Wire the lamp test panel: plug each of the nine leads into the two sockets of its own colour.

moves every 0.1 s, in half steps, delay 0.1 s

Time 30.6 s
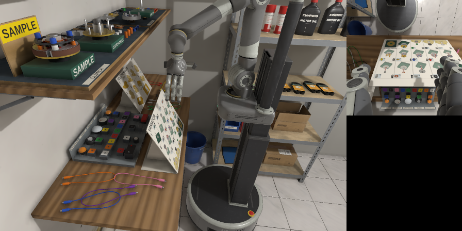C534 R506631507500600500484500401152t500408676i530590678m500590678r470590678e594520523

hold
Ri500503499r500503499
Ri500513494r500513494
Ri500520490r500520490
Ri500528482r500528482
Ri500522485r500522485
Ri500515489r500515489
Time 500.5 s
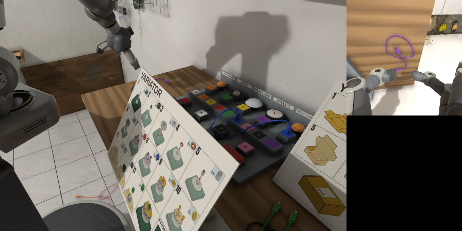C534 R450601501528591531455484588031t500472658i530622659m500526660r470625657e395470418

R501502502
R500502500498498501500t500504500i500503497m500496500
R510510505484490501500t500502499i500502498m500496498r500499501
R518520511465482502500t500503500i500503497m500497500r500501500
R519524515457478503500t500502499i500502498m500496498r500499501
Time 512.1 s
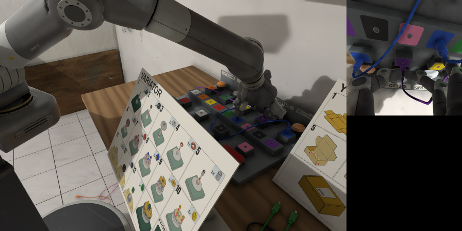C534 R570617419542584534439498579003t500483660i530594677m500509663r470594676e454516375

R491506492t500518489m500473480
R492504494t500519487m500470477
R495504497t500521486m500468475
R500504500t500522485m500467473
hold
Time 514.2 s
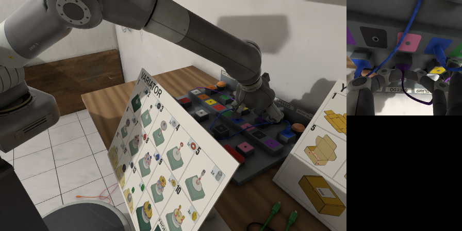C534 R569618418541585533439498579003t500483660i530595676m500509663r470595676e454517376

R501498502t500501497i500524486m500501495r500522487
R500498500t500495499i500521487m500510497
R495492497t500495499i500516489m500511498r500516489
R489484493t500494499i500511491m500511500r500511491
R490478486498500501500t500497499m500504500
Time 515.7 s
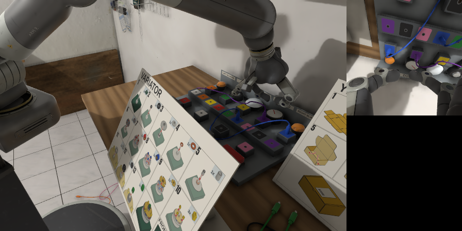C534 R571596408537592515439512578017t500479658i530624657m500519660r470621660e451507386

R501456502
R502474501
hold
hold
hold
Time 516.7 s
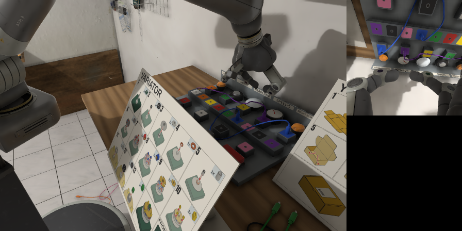C534 R557590414536590526447497585022t500476658i530624657m500521660r470621660e440496382

R409476551539528505500
R407466560542534508500
R403456559541538510500
R399450554538540515500
R396448549534540523500
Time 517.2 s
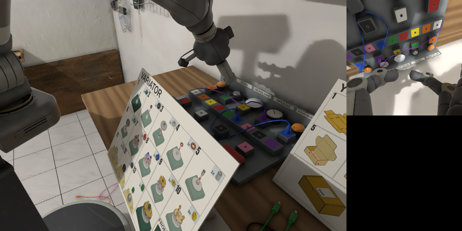C534 R533581428541581543475465590022t500476658i530624657m500521660r470621660e422482379

R391454542528538531500
R387462535522538539500
R382476532517540547500
R382490530510542553500
R390512530504542560500
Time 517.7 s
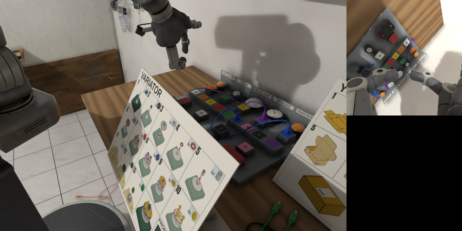C534 R502572438531584545526447581022t500476658i530624657m500521660r470621660e395469393

R401532531498540561500
R419550535491536559500
R436562543486532557500
R458572555482528551500e601530475
R480580563478522544500
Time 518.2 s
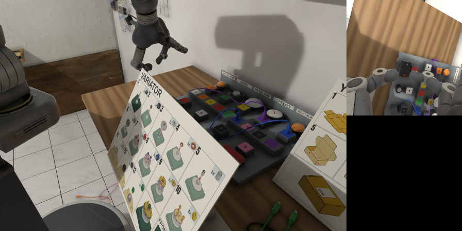C534 R477586449493595530577486563022t500476658i530624657m500521660r470621660e402471396

R500576569475516535500
R518570572473510527500
R531564574471506521500
R542560575469504516500
R532554572474502510500
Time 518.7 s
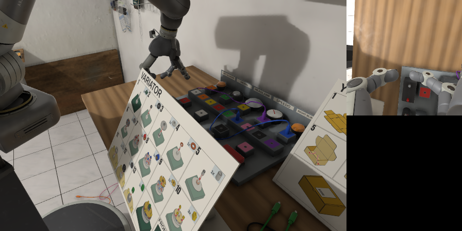C534 R480604466471595509582520554022t500476658i530624657m500521660r470621660e431486404

R505548557481502506500
R487534533488504502500
R490514514496502499500
hold
hold
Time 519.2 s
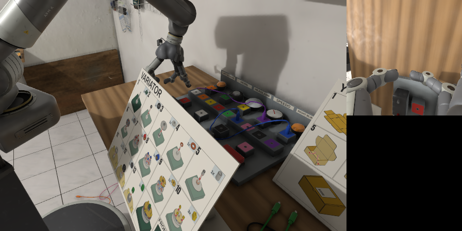C534 R481614477467594496582531548022t500476658i530624657m500521660r470621660e443499420

hold
hold
R508518498
R514534498
R510538499
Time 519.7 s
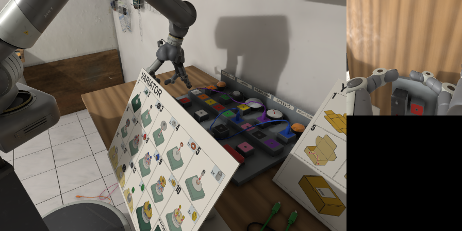C534 R482616476467594496582531549022t500476658i530624657m500521660r470621660e444499420

R506530500
R507516502
R514508506
R520504511
R521500513e516520504
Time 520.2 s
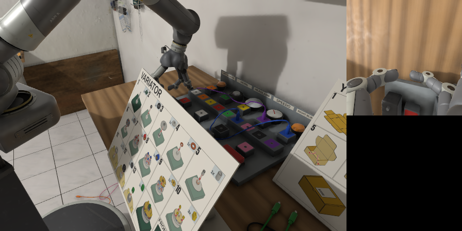C534 R486622478467594496582531549022t500476658i530624657m500521660r470621660e448505422

R522500512e516520504
R522500512
R521500514
R518500511r500506495
R512500505r500505495
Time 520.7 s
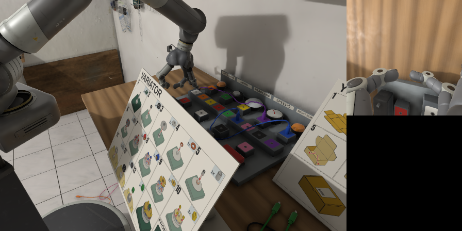C534 R491622481467594496582531549022t500476658i530624657m500521660r470622660e451509424

Rr500503497
hold
hold
R500474500t500503500m500497500
R502446501501504502500t500504499i500498502m500494497r500497502
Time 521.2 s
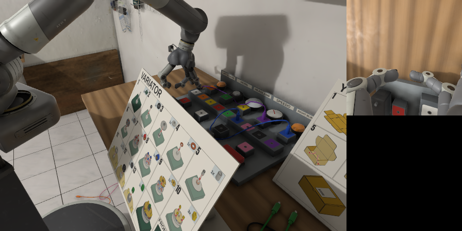C534 R493620481467594496582531549022t500476658i530624657m500521660r470625656e450509424

R519430507505522509500t500503500i500501500m500497500r500500501
R537426512507542517500t500504498i500498502m500493496r500497502
R552436505495556518500t500501501i500501499m500501502r500502499
R556446498480564517500t500503499i500498501m500495498r500498502
R553462494468568510500t500499501i500502498m500503502r500502499
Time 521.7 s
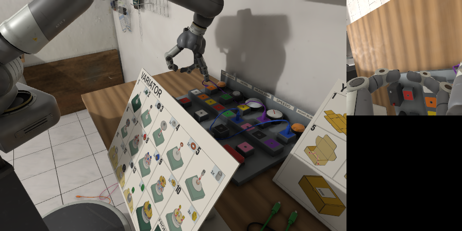C534 R503601483457590508590542511012t500480657i530622659m500516659r470625657e452513425

R552474486459568504500i500504497
R547482481458570498500i500503497r500504497
R540488481456570495500i500503497m500502501r500503497
R536490481460568491500r500501499
R534492481463568488500
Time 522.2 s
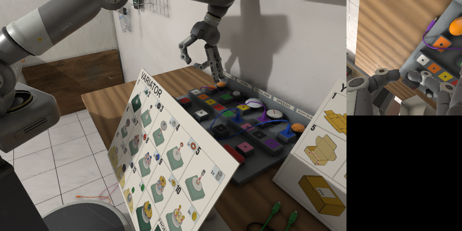C534 R515596478462593500573529438015t500479658i530624658m500518660r470625657e453520434

R534494481464570484500e495500510
R530496482467572481500
R530500482471574482500
R528502483473574481500
R529508485477574480500
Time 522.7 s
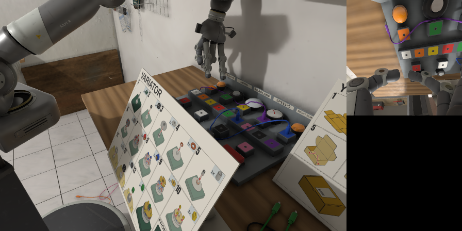C534 R523596473474596494521499402015t500479658i530624657m500518660r470625657e452519436

R529510485481576479500
R528516483483576480500
R529524485484576482500
R526538488485578484500
R522548489485576484500
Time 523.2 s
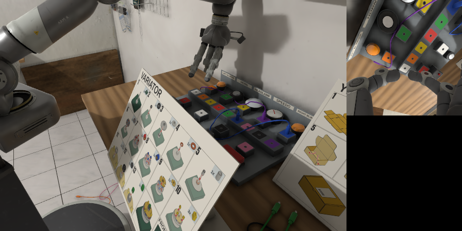C534 R532601469486599491449485416015t500479658i530624657m500518660r470625657e450518439

R519558492483562484500
R515558495483544486500
R508538500489522491500
R502510499496506495500
hold
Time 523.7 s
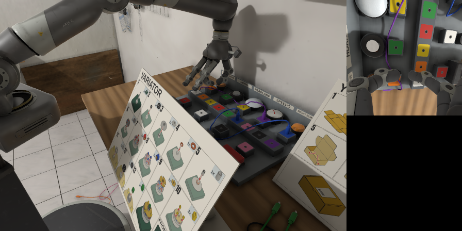C534 R536613467492598483416484447015t500479658i530624657m500518660r470625657e451525445

R500498500
R499502504e501500496
R489502518492500494500e490492514
R477502534484502488500
R466508552479502486500
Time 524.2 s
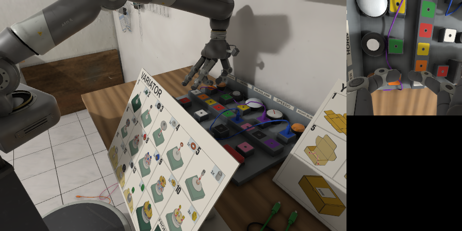C534 R534613470495598479416485448015t500479658i530624657m500518660r470625657e450524446

R461514558474502483500
R463522557473502481500
R466528554473502481500
R472528544476502482500
R478524536481502487500
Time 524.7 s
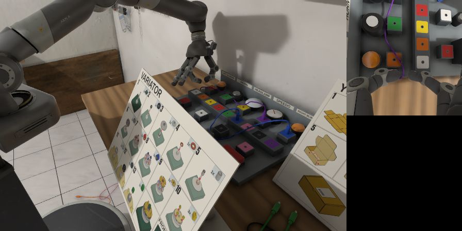C534 R525619484510590457412488453015t500479658i530624657m500518660r470625657e438526464

R487514521489500493500
R495506506
hold
hold
R502510493
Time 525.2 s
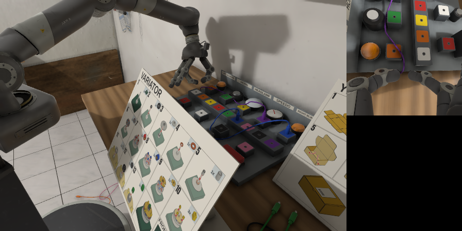C534 R522621488515586451412489454015t500479658i530624657m500518660r470625657e434531470

R504522486502502499500
R504526484
R504524486
R503518491
R502514493
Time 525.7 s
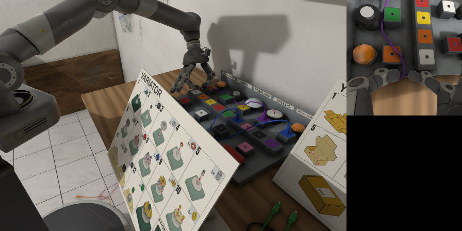C534 R524627484514586452411490455015t500479657i530624657m500518660r470625657e435532469

hold
R499506496
Rt500499502
Rm500501500
Rt500503502m500496500
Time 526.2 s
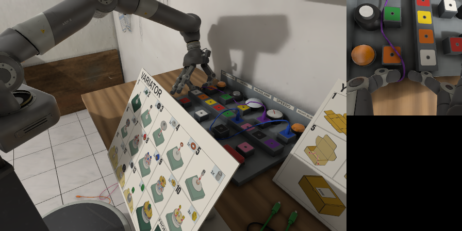C534 R524628484515586452411490455015t500480657i530624657m500518660r470625657e435532469

Rt500504501m500495500
hold
Rt500504501m500495500
Rm500495500
Rt500503501m500495500
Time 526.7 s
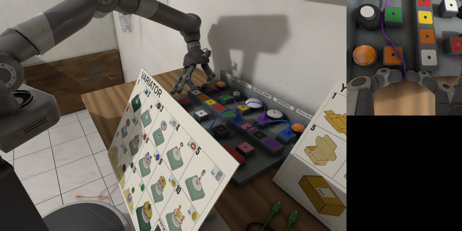C534 R524628484515586452411491455006t500484657i530624657m500513660r470625657e435532469

Rt500503501m500495500
Rt500504500m500495500
Rt500504500m500494500
Rt500505500m500494499
Rt500501499m500497498
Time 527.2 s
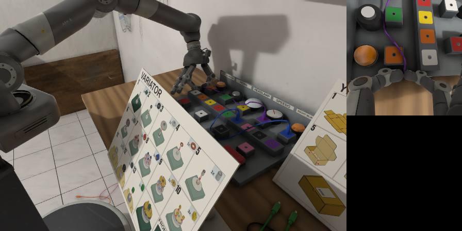C534 R524627484515586452411491455000t500486658i530624657m500508661r470625657e435532469

Rt500504498i500497503m500494496r500497502
Rt500505497i500493506m500491494r500493506
Rm500490495r500493506
Ri500492506r500492506
R498502499t500505498i500492506r500492506
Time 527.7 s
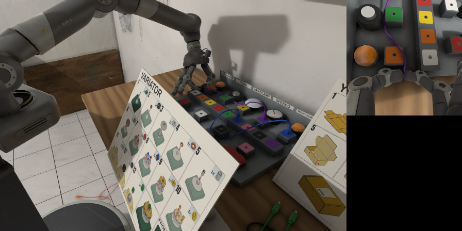C534 R524628484515586452411490455000t500486657i530617663m500507660r470617663e435532469

R498498499i500492506r500492506
R499492498i500492505r500492505
R500486500i500492505r500492505
R501482502t500504499i500492505m500494497r500492505
R500484500t500503499i500493504m500496498r500493504
